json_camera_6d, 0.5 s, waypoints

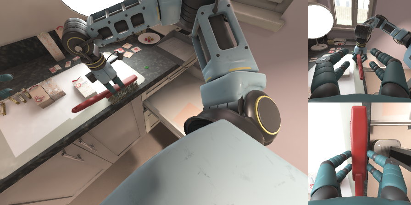R -160 -60 491, 13 46 88, 70 59 -41, 32, tips 19 -25 131, 19 24 131, -19 23 131, -19 -25 131. L -346 -52 261, 78 -47 42, 63 60 -49, 48, tips 19 31 131, 19 -33 131, -19 -33 131, -19 33 131. Camera 1340, 0 -57 -82
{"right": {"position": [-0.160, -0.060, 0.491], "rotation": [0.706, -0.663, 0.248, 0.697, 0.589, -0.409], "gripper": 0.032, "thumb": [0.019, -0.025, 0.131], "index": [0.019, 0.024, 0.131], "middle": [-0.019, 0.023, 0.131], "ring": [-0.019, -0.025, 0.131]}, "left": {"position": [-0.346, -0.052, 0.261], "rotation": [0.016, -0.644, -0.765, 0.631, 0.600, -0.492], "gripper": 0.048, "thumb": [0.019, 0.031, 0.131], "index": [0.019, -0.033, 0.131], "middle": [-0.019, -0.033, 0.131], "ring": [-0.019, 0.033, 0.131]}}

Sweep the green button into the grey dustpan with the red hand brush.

{"right": {"position": [-0.160, -0.076, 0.470], "rotation": [0.707, -0.662, 0.250, 0.697, 0.590, -0.407], "gripper": 0.014, "thumb": [0.019, 0.004, 0.118], "index": [0.019, -0.017, 0.108], "middle": [-0.019, -0.017, 0.108], "ring": [-0.019, 0.018, 0.107]}, "left": {"position": [-0.343, -0.052, 0.263], "rotation": [0.017, -0.644, -0.765, 0.632, 0.600, -0.491], "gripper": 0.044, "thumb": [0.019, 0.031, 0.131], "index": [0.019, -0.030, 0.131], "middle": [-0.019, -0.030, 0.131], "ring": [-0.019, 0.030, 0.131]}}
